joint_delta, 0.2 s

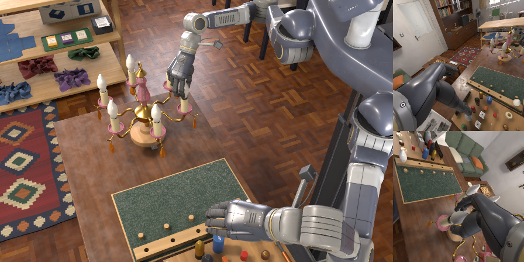R joints 94 84 -86 103 107 -66 -40, 404 -356 244, 0 -1 -100, 72 70 0, 38, tips 15 20 125, 24 73 126, 6 74 125, -10 41 66, -21 39 59. L joints 50 72 -19 78 85 -111 -6, 486 309 433, -7 -41 -91, -85 50 -16, 96, tips 15 12 123, 21 -106 124, 4 -106 125, -13 -107 122, -28 -104 102. Torso joints 641. Base. Camera 733 751 1217, -22 -66 -72, -95 32 0

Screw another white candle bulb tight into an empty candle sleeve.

R415484529383579342239497t500503500i500496500m500497500r500500499l500500499 L500500500500500500499500 B500500500
